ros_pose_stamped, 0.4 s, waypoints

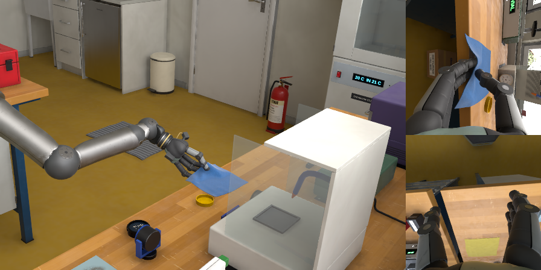R 545 -126 136, 0 0 -100, 0 100 0, 126, tips 0 -75 145, 23 74 147, 0 74 147, -23 74 147. L 527 786 18, 79 36 -49, 55 -8 83, 0, tips 0 12 146, 23 -2 147, 0 -6 148, -23 -27 146. Camera 1415 -359 802, -56 72 -41, 77 64 6
right_pose: {position: {x: 0.5448, y: -0.1256, z: 0.1359}, orientation: {x: -0.001, y: -1.000, z: 0.001, w: 0.001}}
right_gripper: {position: 0.1261}
right_thumb: {thumb_x: 0.0000, thumb_y: -0.0753, thumb_z: 0.1451}
right_index: {index_x: 0.0230, index_y: 0.0736, index_z: 0.1467}
right_middle: {middle_x: 0.0000, middle_y: 0.0736, middle_z: 0.1467}
right_ring: {ring_x: -0.0230, ring_y: 0.0736, ring_z: 0.1467}
left_pose: {position: {x: 0.5268, y: 0.7859, z: 0.0176}, orientation: {x: 0.574, y: 0.646, z: 0.460, w: 0.204}}
left_gripper: {position: 0.0002}
left_thumb: {thumb_x: 0.0000, thumb_y: 0.0118, thumb_z: 0.1462}
left_index: {index_x: 0.0230, index_y: -0.0016, index_z: 0.1470}
left_middle: {middle_x: 0.0000, middle_y: -0.0060, middle_z: 0.1485}
left_ring: {ring_x: -0.0230, ring_y: -0.0272, ring_z: 0.1463}

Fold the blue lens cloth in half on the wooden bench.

right_pose: {position: {x: 0.5448, y: -0.1259, z: 0.1359}, orientation: {x: -0.001, y: -1.000, z: 0.000, w: 0.000}}
left_pose: {position: {x: 0.5367, y: 0.7843, z: 0.0329}, orientation: {x: 0.633, y: 0.659, z: 0.393, w: 0.105}}
left_gripper: {position: 0.0000}
left_thumb: {thumb_x: 0.0000, thumb_y: -0.0002, thumb_z: 0.1409}
left_index: {index_x: 0.0230, index_y: 0.0042, index_z: 0.1442}
left_middle: {middle_x: 0.0000, middle_y: 0.0038, middle_z: 0.1447}
left_ring: {ring_x: -0.0230, ring_y: -0.0209, ring_z: 0.1453}
